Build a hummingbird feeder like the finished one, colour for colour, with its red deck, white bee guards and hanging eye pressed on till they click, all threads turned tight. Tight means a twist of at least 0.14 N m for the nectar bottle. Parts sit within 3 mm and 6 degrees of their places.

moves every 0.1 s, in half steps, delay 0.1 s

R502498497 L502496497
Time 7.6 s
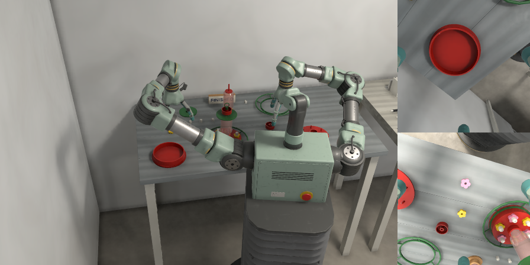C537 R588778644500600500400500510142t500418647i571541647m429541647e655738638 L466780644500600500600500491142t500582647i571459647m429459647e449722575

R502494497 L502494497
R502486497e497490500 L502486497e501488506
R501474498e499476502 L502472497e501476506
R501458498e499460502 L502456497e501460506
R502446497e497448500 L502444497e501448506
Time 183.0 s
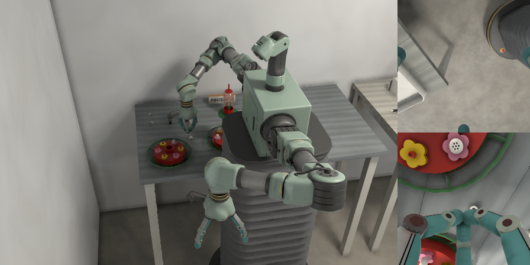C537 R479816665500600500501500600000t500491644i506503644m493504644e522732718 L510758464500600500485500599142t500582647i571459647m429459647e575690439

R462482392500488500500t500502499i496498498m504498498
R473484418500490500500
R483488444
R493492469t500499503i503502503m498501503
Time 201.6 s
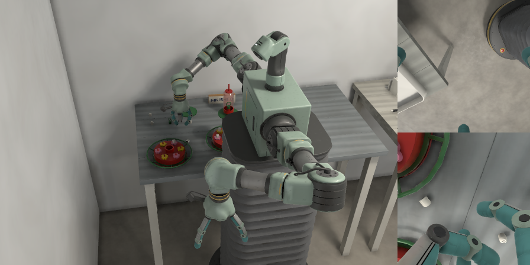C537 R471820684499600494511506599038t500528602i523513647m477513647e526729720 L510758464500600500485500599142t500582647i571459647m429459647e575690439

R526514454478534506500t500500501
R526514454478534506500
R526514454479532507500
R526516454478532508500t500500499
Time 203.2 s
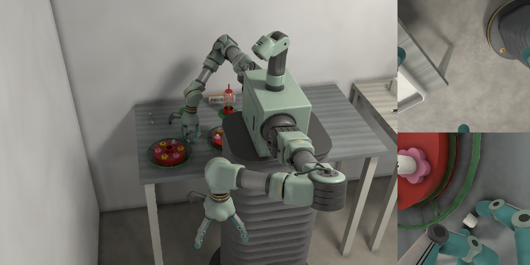C537 R479832668485595473545531584037t500528601i523512647m478513647e528731720 L510758464500600500485500599142t500582647i571459647m429459647e575690439

hold
Rt500500499i498500500m502500500
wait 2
Ri500501500m500500501
Rt500500501i501501501m499500501
Rm498500501
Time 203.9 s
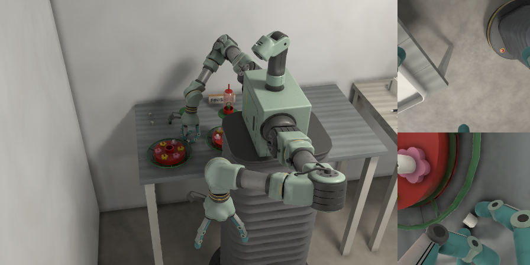C537 R479833668486595473545531584035t500528601i522512646m479512646e528731720 L510758464500600500485500599142t500582647i571459647m429459647e575690439

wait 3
R503498500t500500499
R503496500
Rt500500501
Rt500500501i500501500
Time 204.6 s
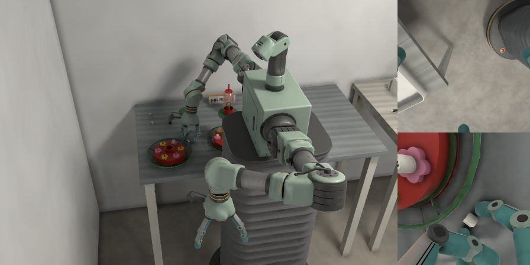C537 R479832668486595473545531584036t500528601i522512647m478512647e528731720 L510758464500600500485500599142t500582647i571459647m429459647e575690439

R500496500
Rt500500499i499500500
hold
hold
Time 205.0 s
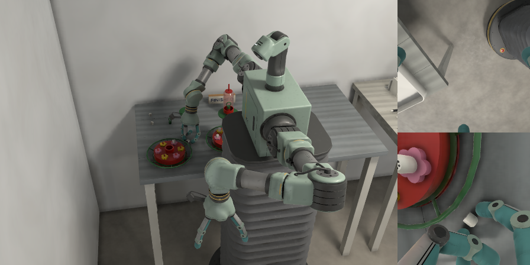C537 R479832668486595473545531584037t500528602i522513647m478512647e528731720 L510758464500600500485500599142t500582647i571459647m429459647e575690439

Ri498499500m502500500
Rt500500501
hold
Ri498499500m502499500
Rt500500499
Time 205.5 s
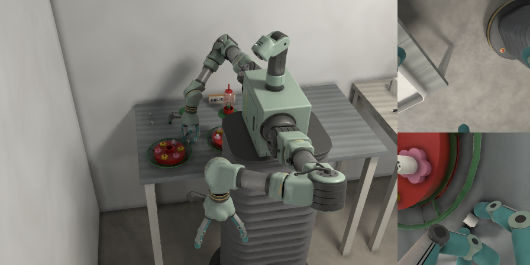C537 R478832668486595473545531584034t500528603i520511647m480512647e528731720 L510758464500600500485500599142t500582647i571459647m429459647e575690439

Rt500500499
Ri498499500m501499500
Rm501499500
Rt500500501m501499500
Ri498499500m502499500
hold
Rt500500499
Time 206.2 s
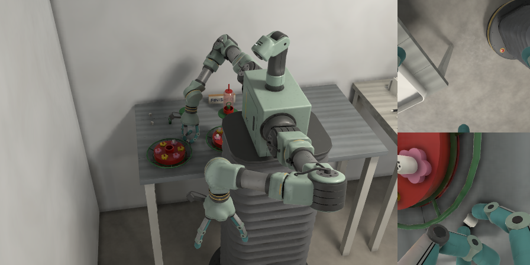C537 R478832668486595473545531584030t500528602i517510647m481511647e528731720 L510758464500600500485500599142t500582647i571459647m429459647e575690439

Rt500500499i498499500m502499500
hold
R503498500
R503500500t500500501i498499500m502499500
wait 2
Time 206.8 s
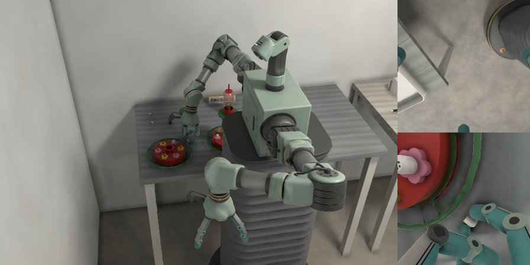C537 R479832668486595473545531584027t500528601i515509647m484509647e528731720 L510758464500600500485500599142t500582647i571459647m429459647e575690439

Rt500500499i498499500m502499500
hold
Ri498499500m502499500
Ri497499499
Rt500500501m503499499
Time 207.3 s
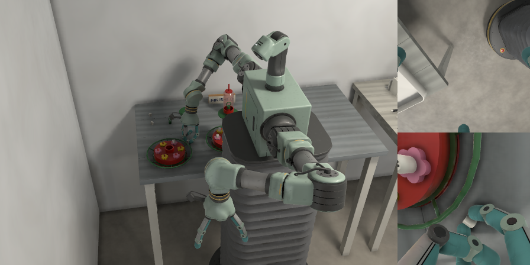C537 R479832668486595473545531584024t500528601i513507647m486508647e528731720 L510758464500600500485500599142t500582647i571459647m429459647e575690439

R502496501i496499498
R502492501m504499498
R502484501t500500499
R503480500
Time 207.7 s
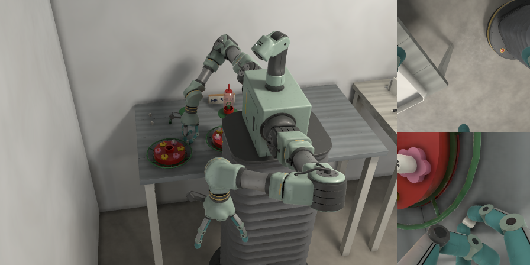C537 R479832669486595473545531584023t500528602i512507647m486508647e528731720 L510758464500600500485500599142t500582647i571459647m429459647e575690439

R503482500
hold
R500494500
hold
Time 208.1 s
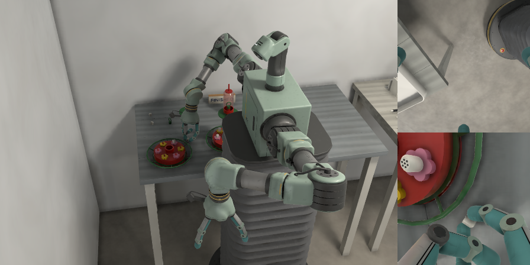C537 R479830668486595473545531584023t500528601i512507647m486508647e529730720 L510758464500600500485500599142t500582647i571459647m429459647e575690439

hold
hold
hold
R498492506509506495500
R493488512521512489500
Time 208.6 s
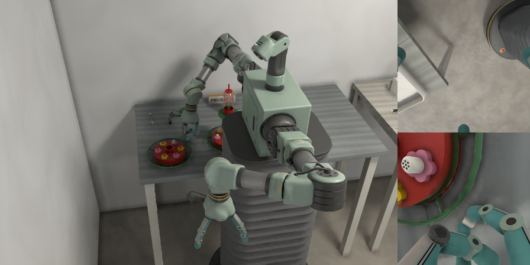C537 R479830668486595473545531584023t500529601i512507647m486508647e529730720 L510758464500600500485500599142t500582647i571459647m429459647e575690439

R487482517531516483500
R486482522533518480500
R486484522534518479500
R484486523533518477500
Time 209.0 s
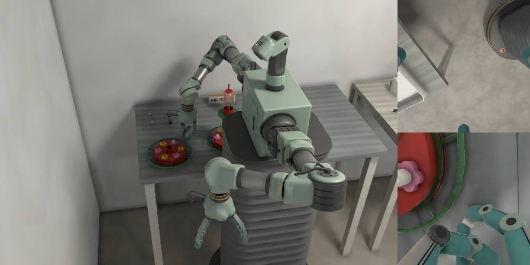C537 R477828672493599489554513583023t500528601i512507647m486508647e526732719 L510758464500600500485500599142t500582647i571459647m429459647e575690439

R486492522532518475500
R486496522532518475500
R486498522532520475500
R486500522530518475500
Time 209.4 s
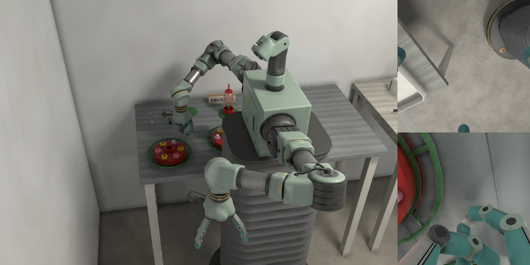C537 R474827676506600507563490577023t500529601i512507647m486508647e518736716 L510758464500600500485500599142t500582647i571459647m429459647e575690439

R486500522530518475500e433520463
R487502523529518472500
R486502525529518472500
R486502525528520471500
